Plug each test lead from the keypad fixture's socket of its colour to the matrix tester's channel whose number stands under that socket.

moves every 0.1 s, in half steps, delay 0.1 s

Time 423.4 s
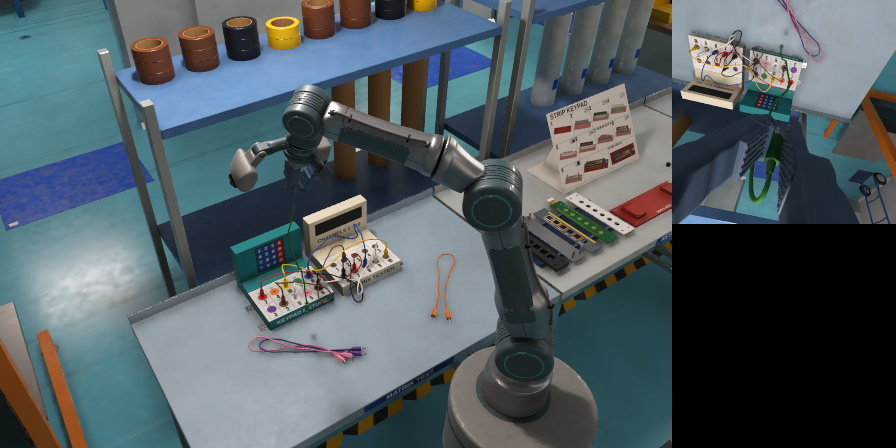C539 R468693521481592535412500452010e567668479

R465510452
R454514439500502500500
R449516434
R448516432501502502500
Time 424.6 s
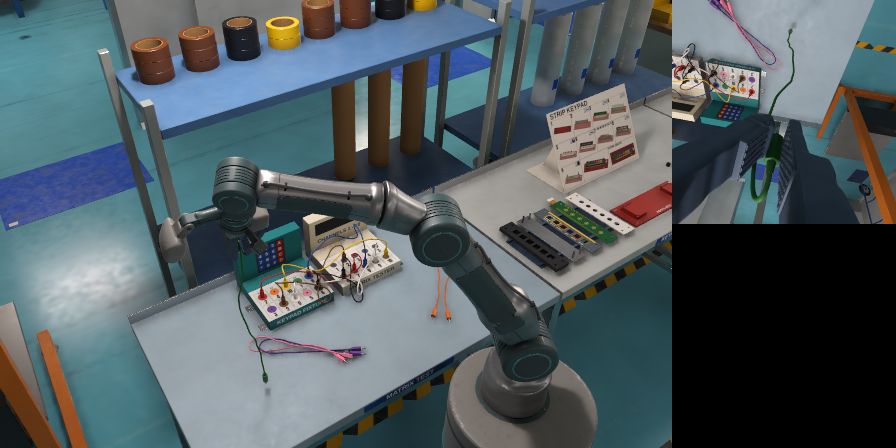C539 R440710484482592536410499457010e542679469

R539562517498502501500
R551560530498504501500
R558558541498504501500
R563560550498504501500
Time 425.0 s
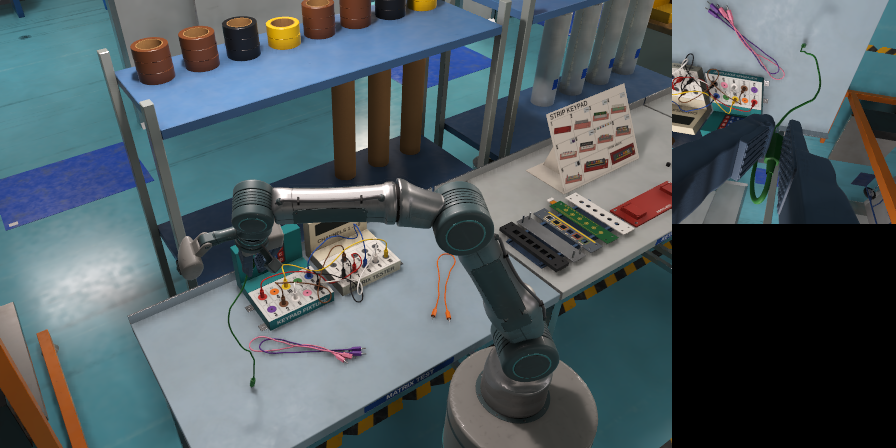C539 R449724490483592536409498460010e555672471

R570564558500506500500
R572568566500506500500
R564572574500506500500
R555574584498506501500
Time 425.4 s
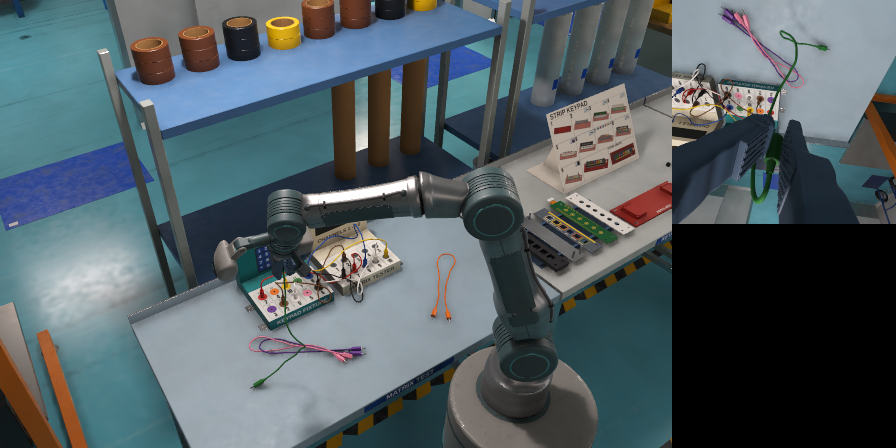C539 R462739504483592536407498463010e567668475

R532570593498506501500
R510566601500506500500
R495564606500506500500
R489562608500506500500
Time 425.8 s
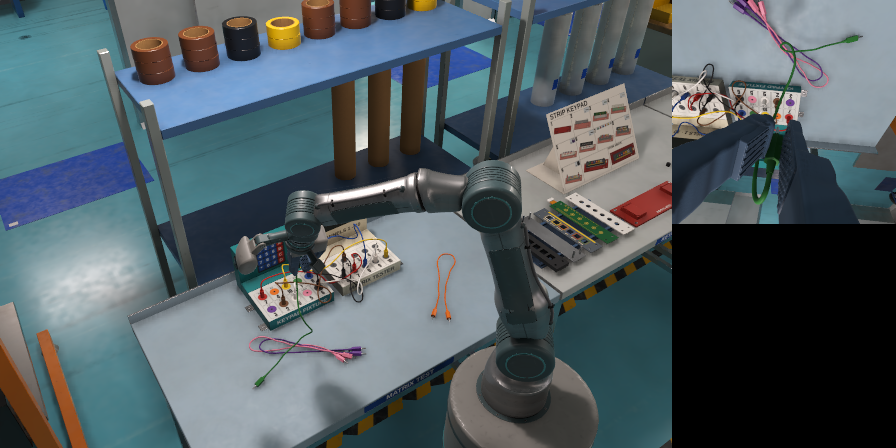C539 R465754525485593535406497467010e564669481

R486558607501506502500
R486558607501506502500
R487560608501506502500
R485560609
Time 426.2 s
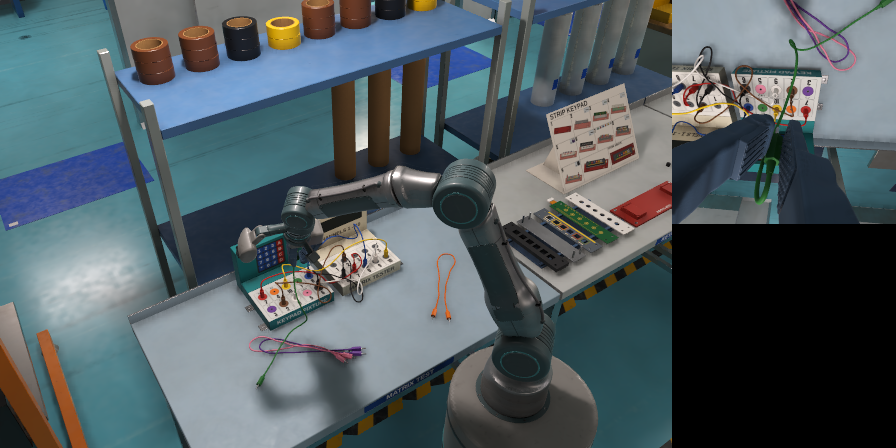C539 R462768548486593534404497471010e553675491

R485560607501504502500
R485560607501506502500
R486562607
R487566602502504499500
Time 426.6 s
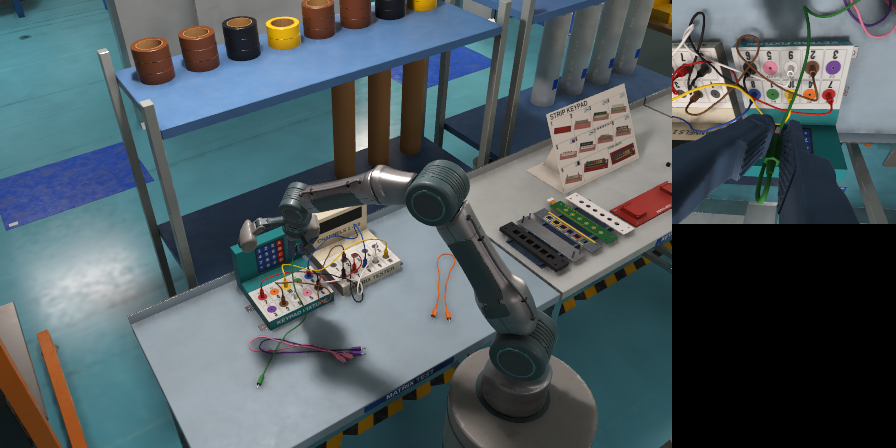C539 R458781570487593534403496475010e543684504

R492580584
R495596560501504502500
R502608527
R507610502
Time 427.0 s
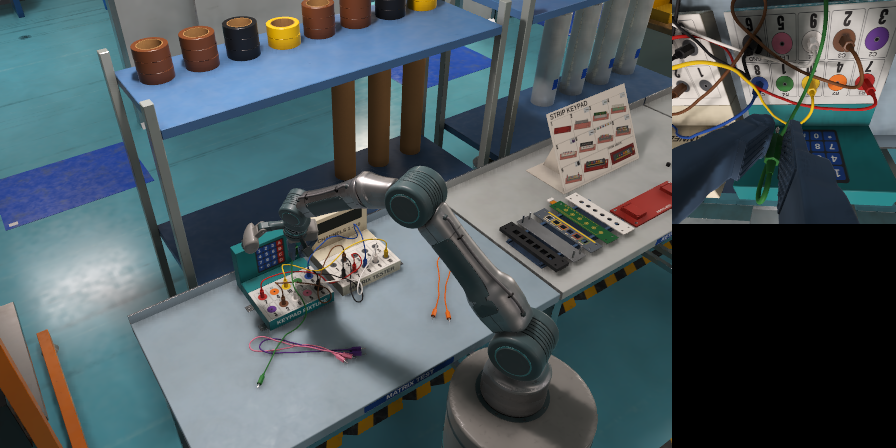C539 R457801584488593534403496477010e535696515

R505594490
R503570491
R501542496
R501526498
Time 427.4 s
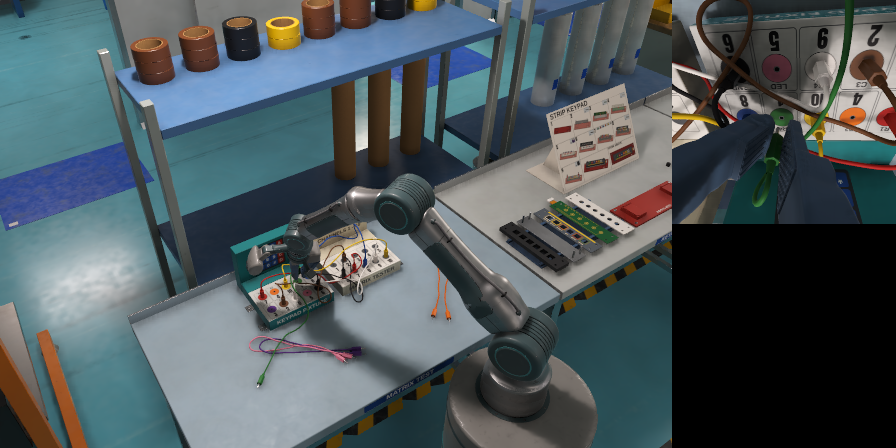C539 R458818582488593535403496477010e530702517

R501510498
hold
hold
hold
R502502499503500497500
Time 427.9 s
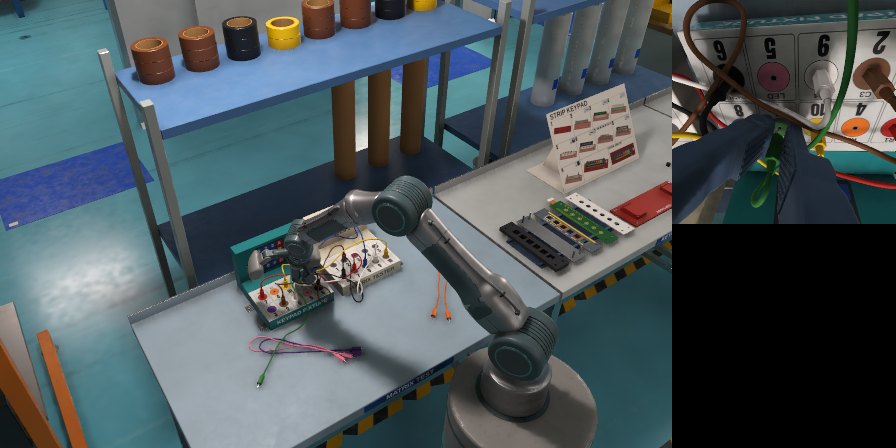C539 R457819582488593535403496477010e529702517

R502508499506500494500
R499508502
R496502507
R497496511
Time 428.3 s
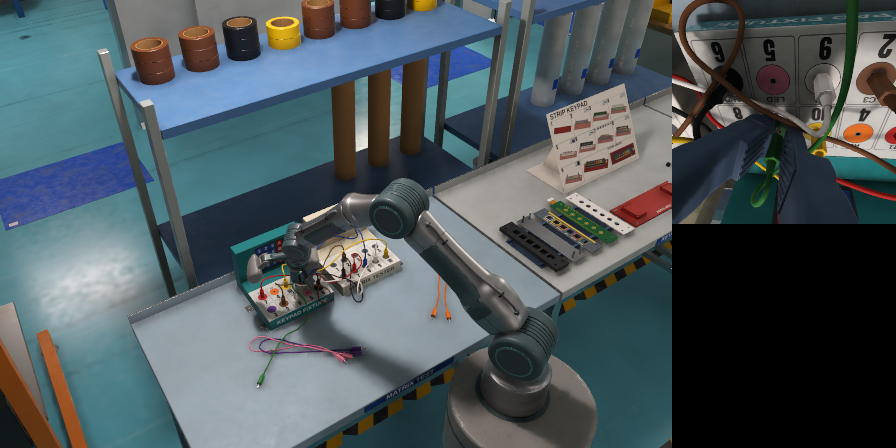C539 R457821583491592537403499477010e527704517

R497496509
R499498504
R501500502502500499500
hold
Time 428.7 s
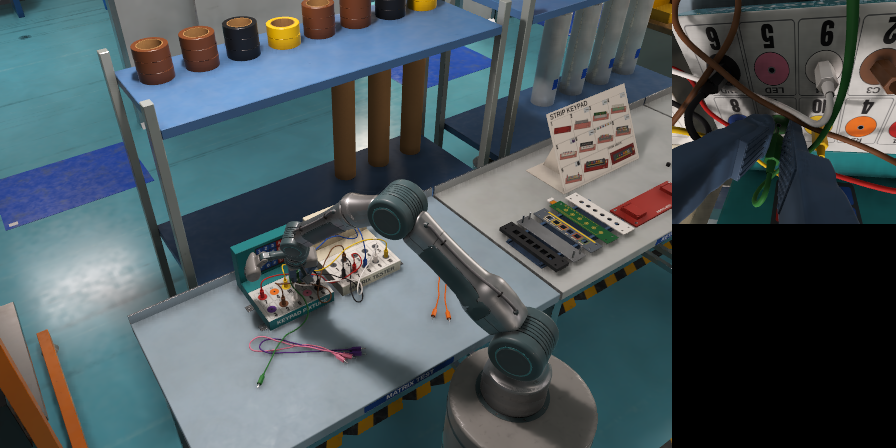C539 R456821584491592537403499477010e527706518

R502500499
R502502499
R504504499
R502504499
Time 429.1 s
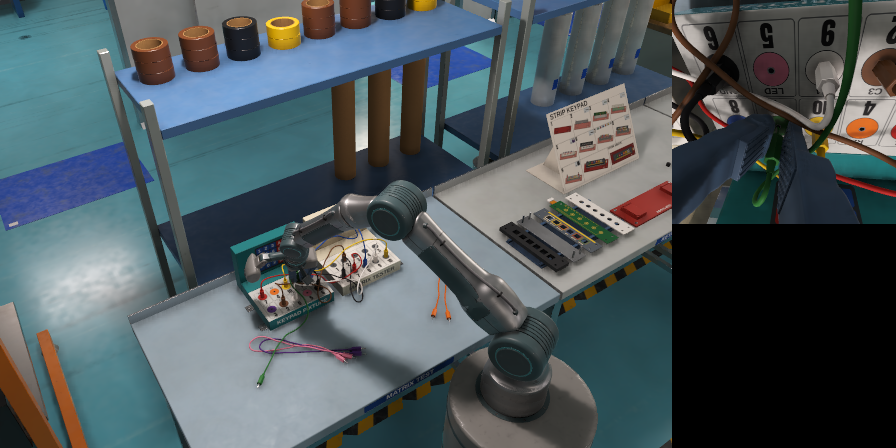C539 R456822585491592538403500477010e526706518

R502504499
hold
hold
hold
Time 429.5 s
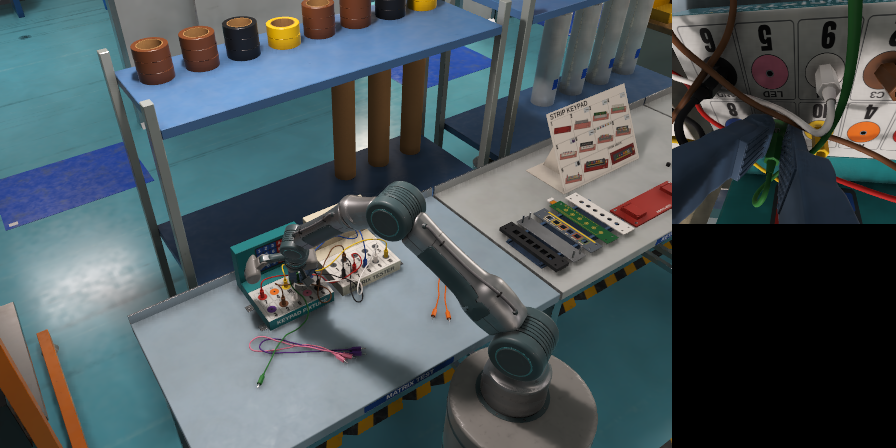C539 R456823584491592538403500477010e526707518

R504508499
R504514499
R502514499
R502510499498500501510
R502504499500500500505
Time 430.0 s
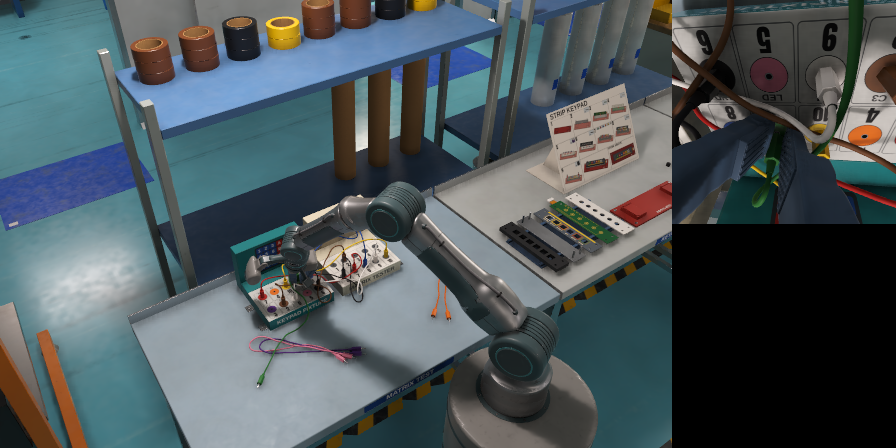C539 R456824584491592538403500477010e526707519

R502498499498500499500
R502494501489500497500
R502490501480500496500
R502486501473500494500
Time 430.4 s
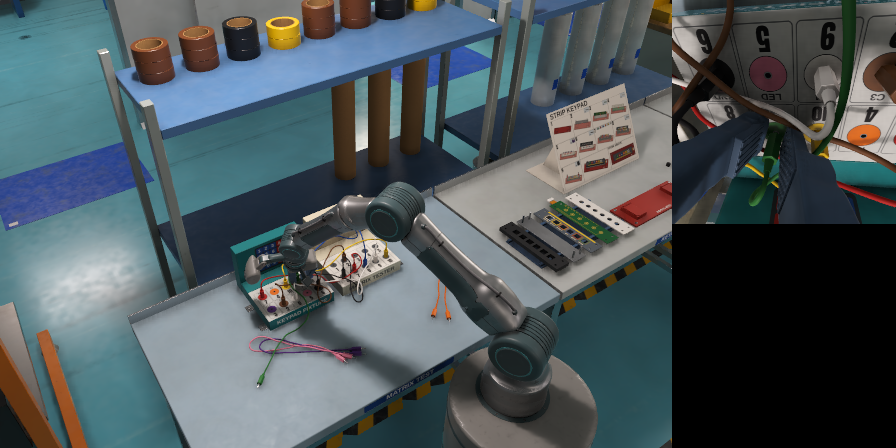C539 R456824585492594533403500477016e526708521

R502486499471500494500
R504490499471500494500
R505494496473500494500
hold
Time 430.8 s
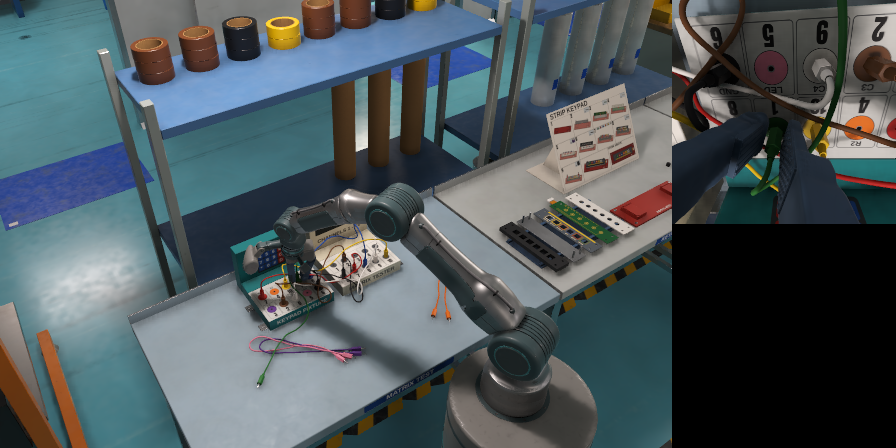C539 R456822585497599513403500477016e526714526

R503498497494500500500
hold
R504496501500500500484
hold
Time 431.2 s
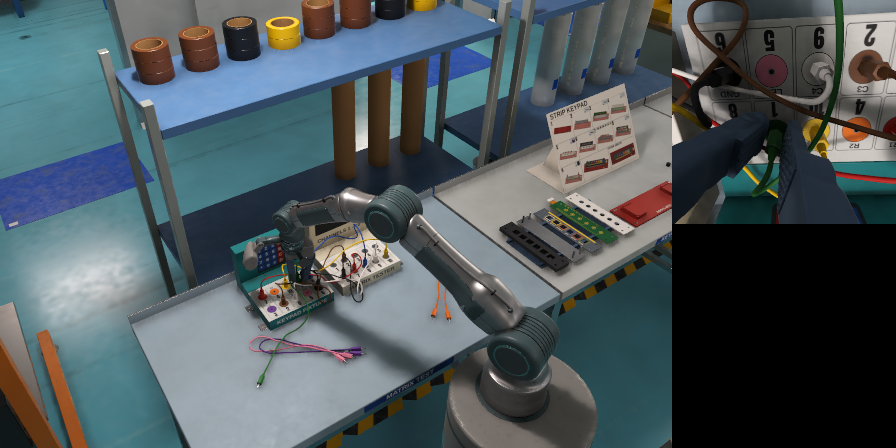C539 R456822584498600508403500477016e526715527

hold
hold
hold
hold
hold
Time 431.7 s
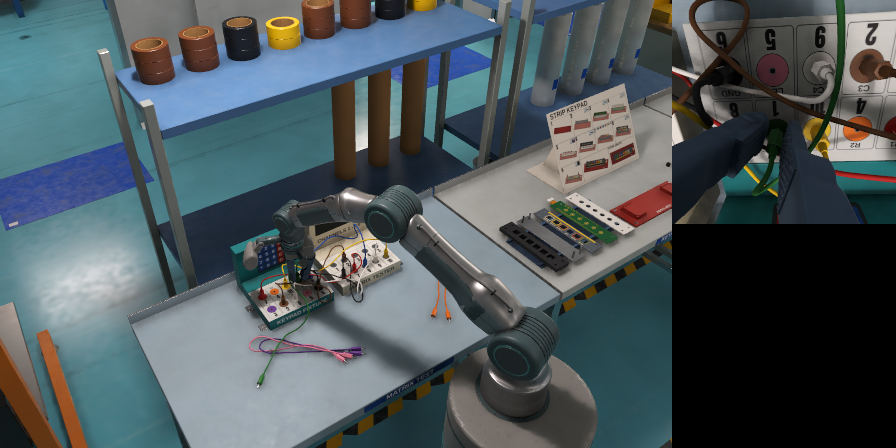C539 R456822584498600508403500477011e525715527

hold
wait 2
R504504499
R504516499
R504530499
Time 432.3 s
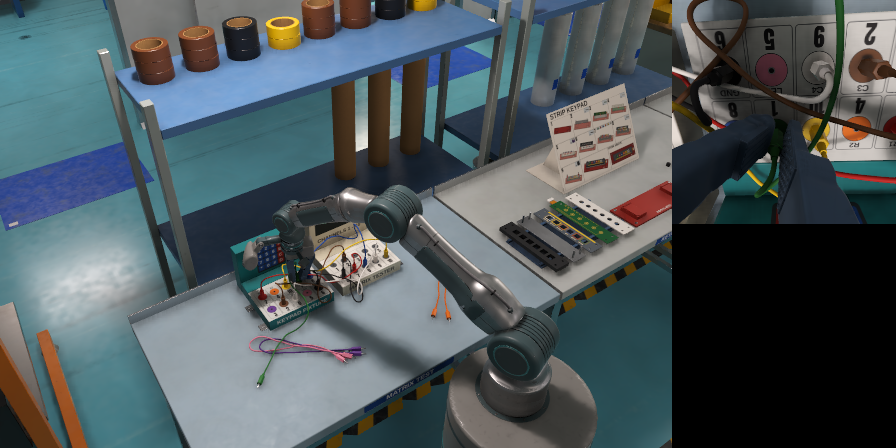C539 R456822584498600509403500477010e525716527

R504538499
R506538498
R506538498
R506528498
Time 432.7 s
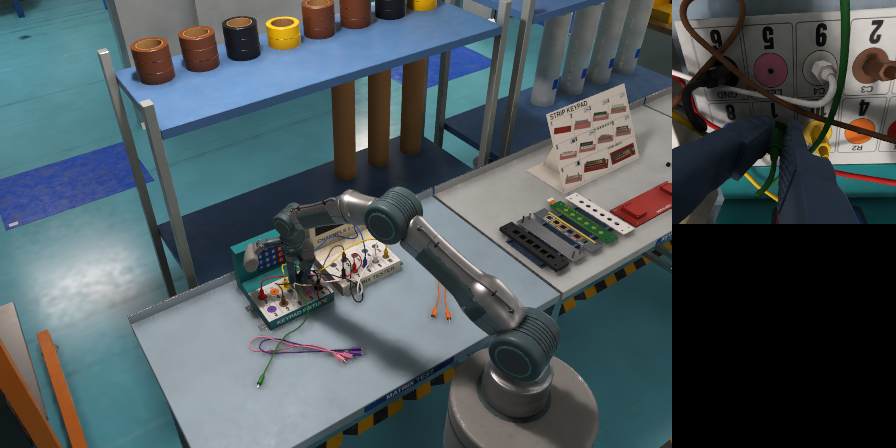C539 R456824584497599510403499477011e525717527

R506508498
R505498496
R505496496
hold
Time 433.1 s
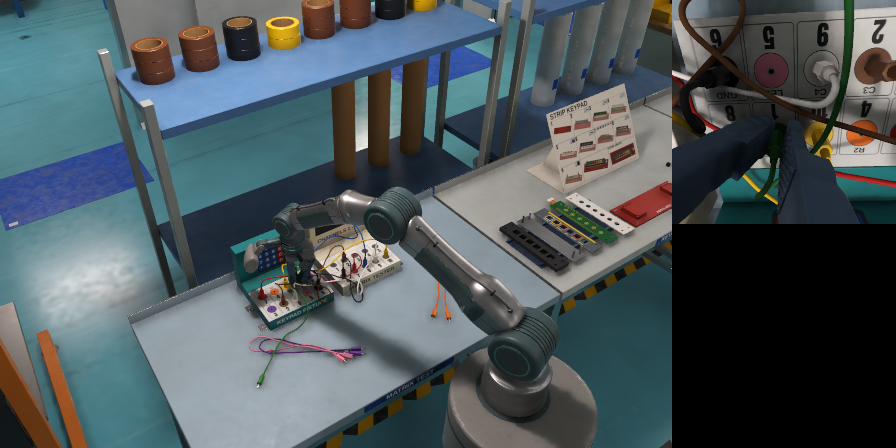C539 R456824585498600509403500477011e525716527

hold
R504496499
R502496499500500500510
R502496499500500500506
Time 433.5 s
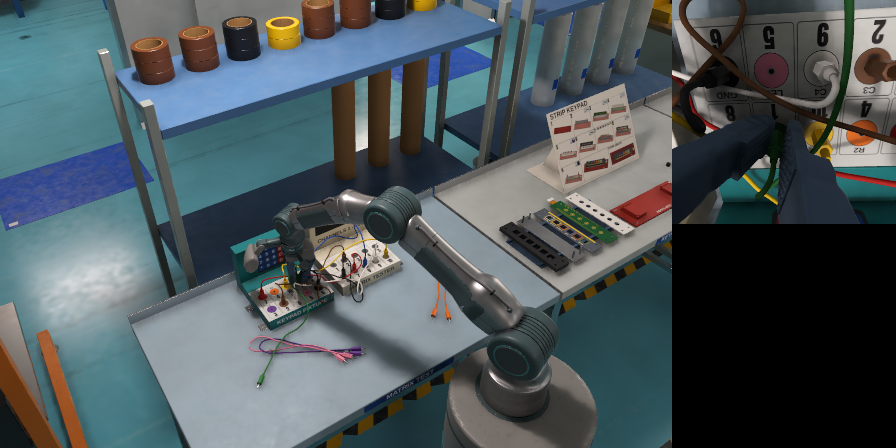C539 R456824585498600509403500477011e525716527

hold
hold
hold
hold
R502494499
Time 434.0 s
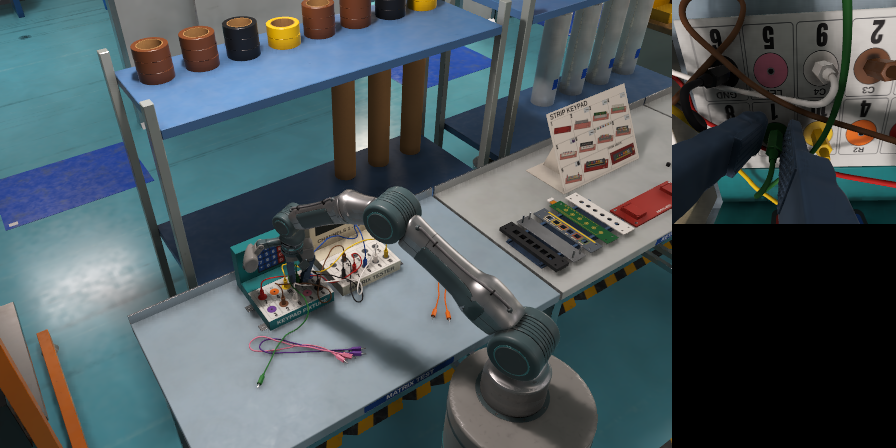C539 R456824584498600509403500477017e525716527

R500482500
R500464500
R501438498
R503418491496500501500
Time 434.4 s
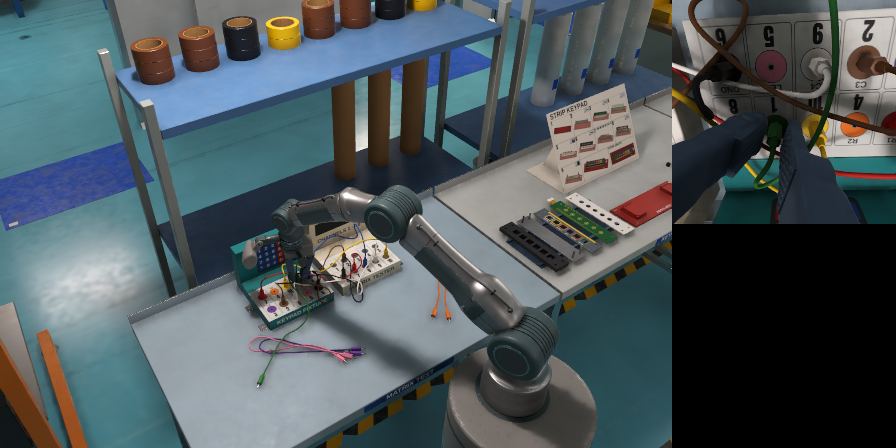C539 R455818585498600509403500477017e526714526

R499406469484504503500
R493414444471506502515
R485444410459508504500
R482474384452512506500
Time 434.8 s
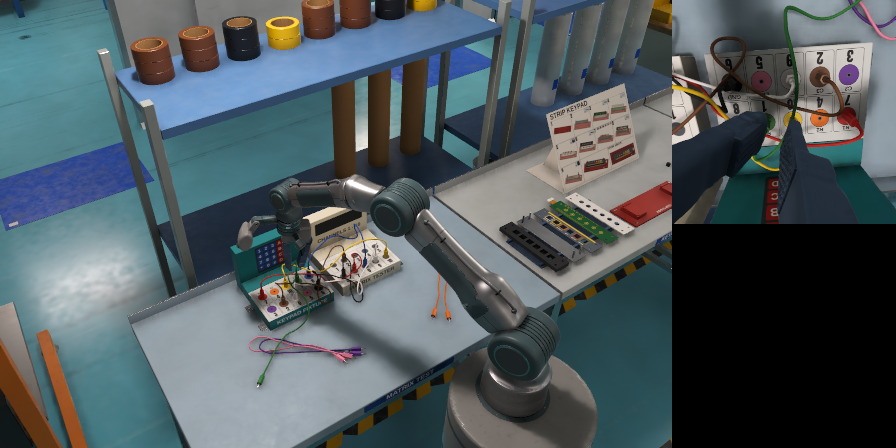C539 R454801573496600491402494481026e529708524

R479492370448514507500
R479494370445516511500
R480496372443520511500
R481498376443522511500
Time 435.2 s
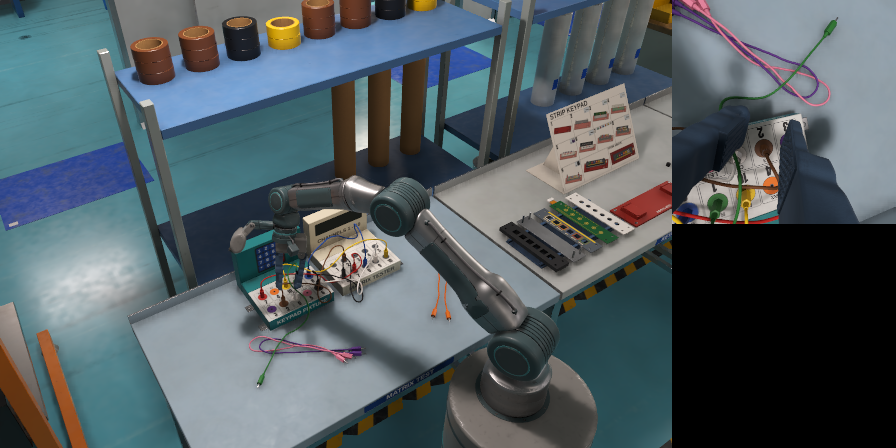C539 R449800547486589457401483497032e529707523

R481508376443522511500
R481518376443522511500
R481534382447522512500
R482550393451522511500
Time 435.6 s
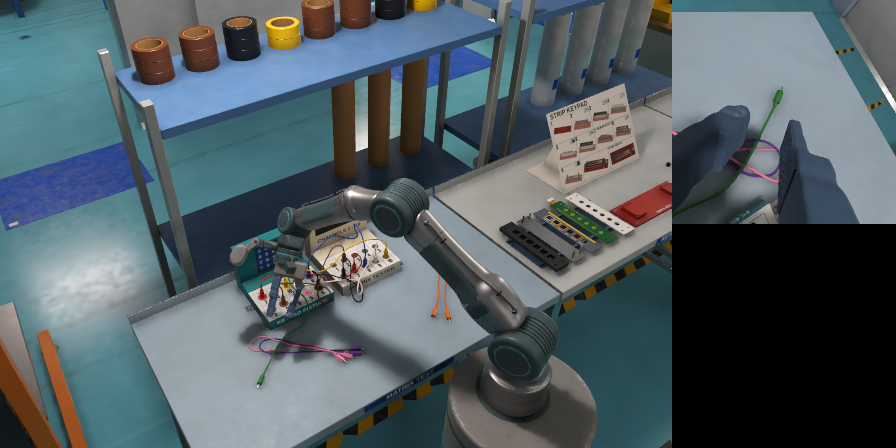C539 R444804522471565430404479520032e527708522

R479566410457522509500
R473572427464518507500
R476564449476512505500
R479550467485508505500
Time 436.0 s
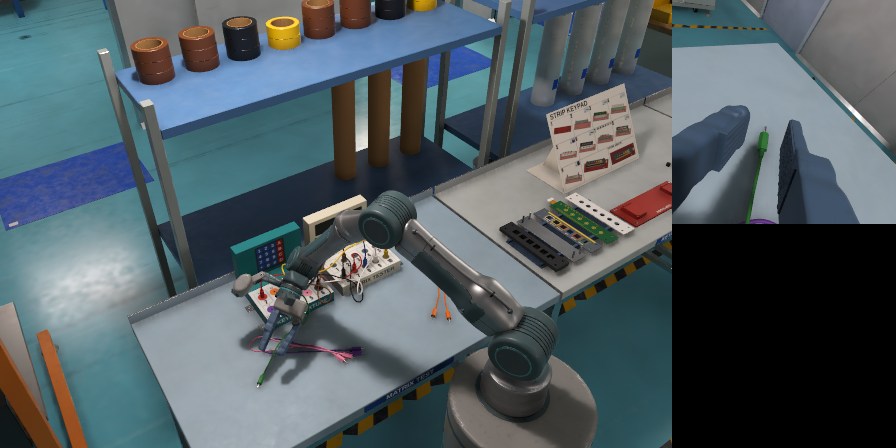C539 R439817507459545420409482536032e520719523

R488532481
R494520487
R498508494
hold
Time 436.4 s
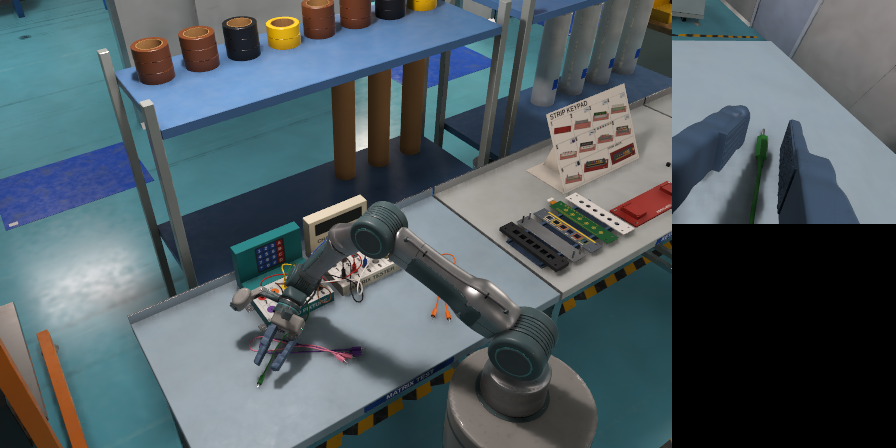C539 R436823504457541420410482539032e517724523

hold
hold
R503516489499506498494
R501532481499512498491
R496536478
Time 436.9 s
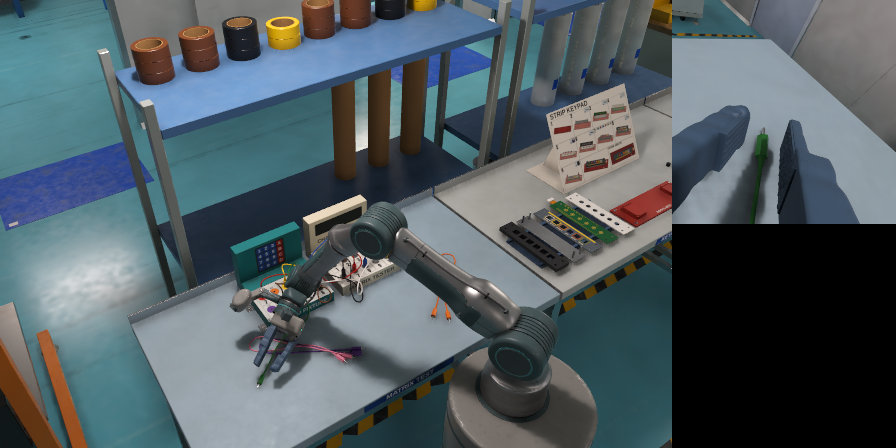C539 R436825503455542421411483541027e516725522

R493528483500504500500
R493522490
R496516493
R497508497
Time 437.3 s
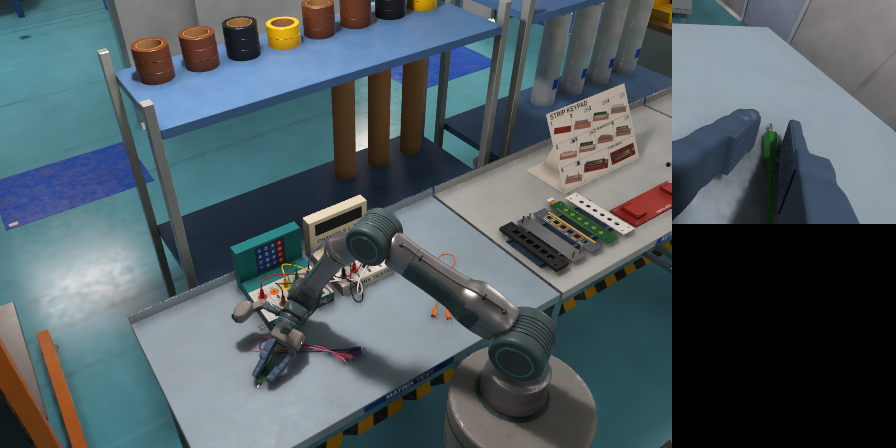C539 R435831500453541422412483544023e514728522

R497508497502500501492
hold
hold
hold
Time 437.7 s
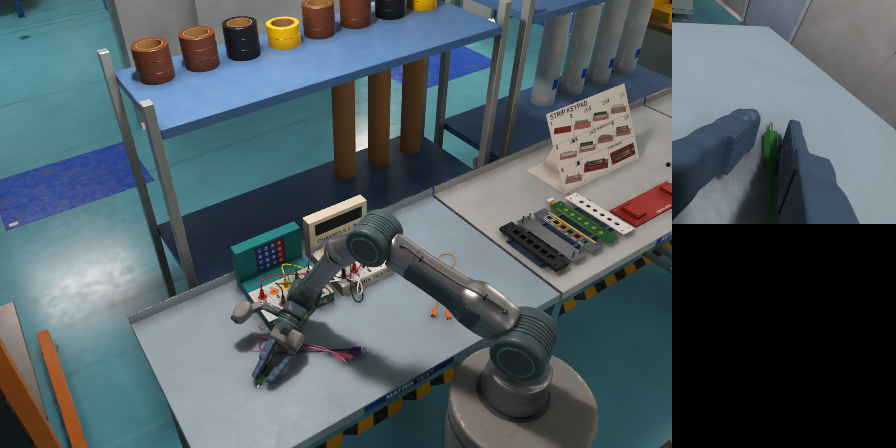C539 R435831500454542422411484543018e514729522

hold
hold
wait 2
R498504499501502502484
hold
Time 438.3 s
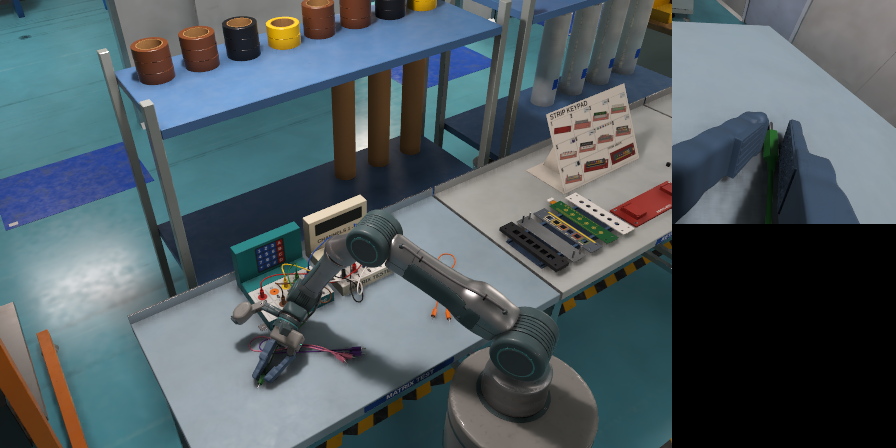C539 R435832500454542422412484544014e514729522

hold
hold
hold
hold
R502486499
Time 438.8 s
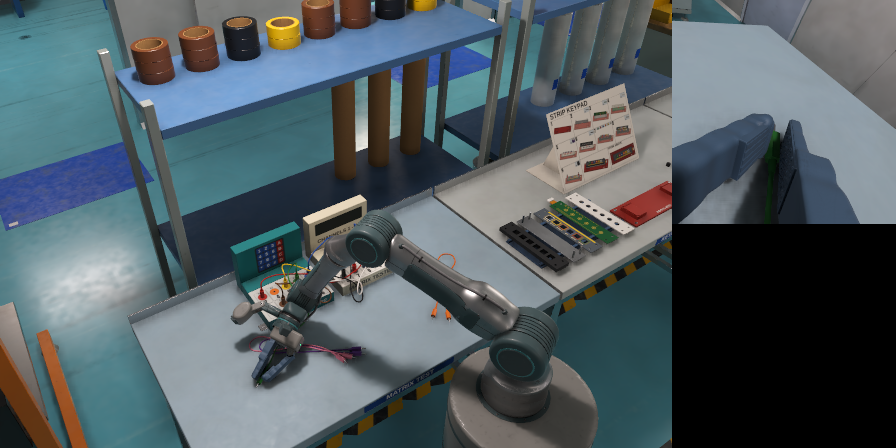C539 R434832500453541422412483544011e514729522

R502464501502498501500
R509434508508496500500
R516412518516494497500
R524400537522490496500
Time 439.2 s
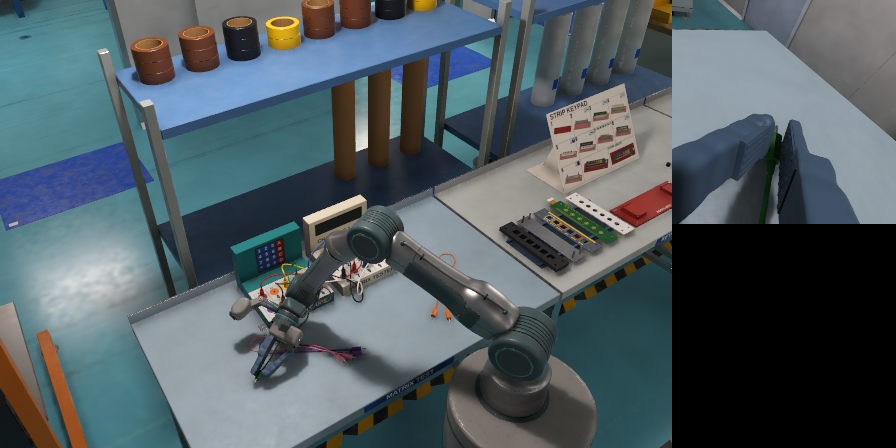C539 R435823501454545423411481542010e518718520

R530400551527488494500
R536402562533486492500
R541406567538486493500
R550416575541484492500
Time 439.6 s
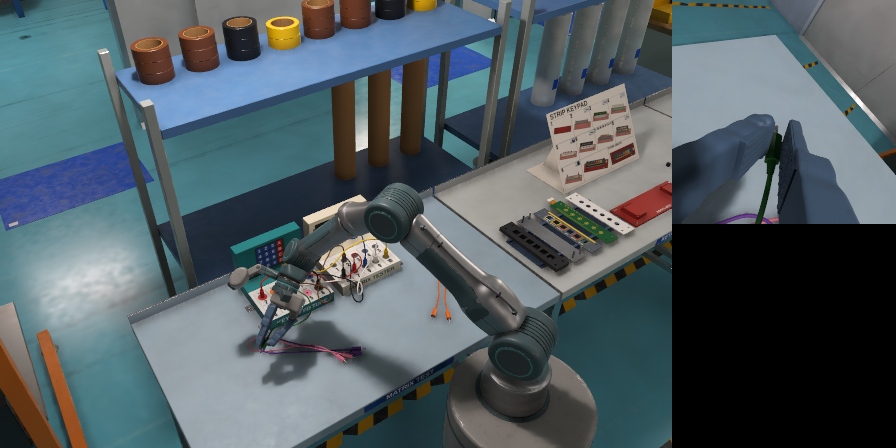C539 R441803512463562431407478530010e529701516

R560428582543484491500
R571442589547484490500
R579458593549484489500
R583474594550484491500
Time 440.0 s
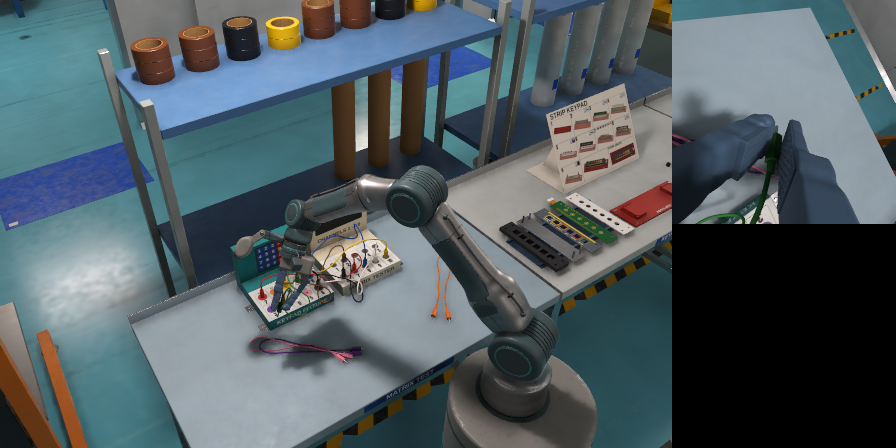C539 R454789529473583451404476512010e541689512

R586488597551486491500
R587496601551486491500
R583500602551488491500
R576502606550490491500
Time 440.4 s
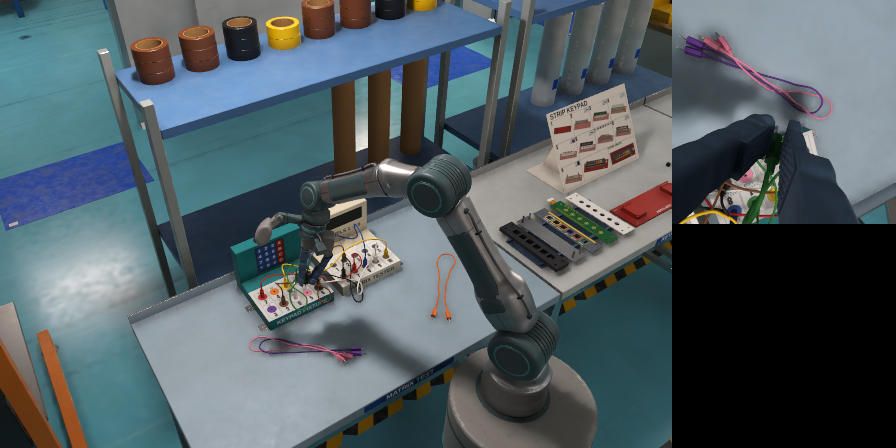C539 R471787550482596481402480495010e550682509

R567504611550490493500
R557504619548492494500
R545504622546494494500
R534506626543494497500
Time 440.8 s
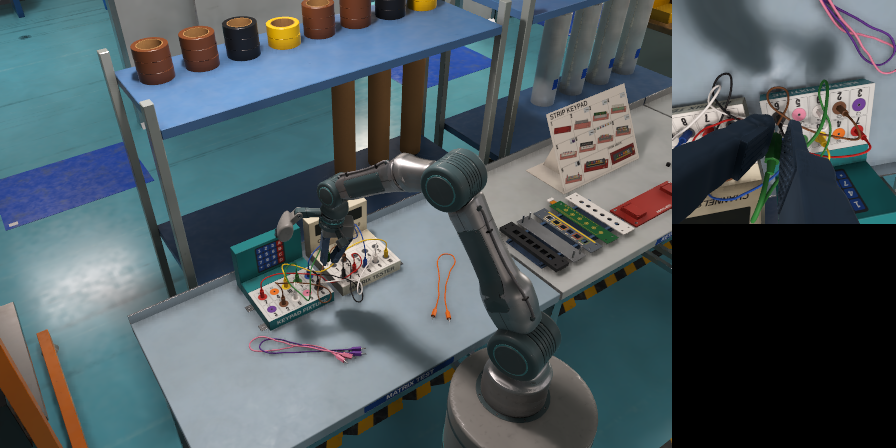C539 R483788573486598513402488483010e555680510

R526516620539494499500
R523548596533496498500
R519580563527498500500
R506602534519498501500
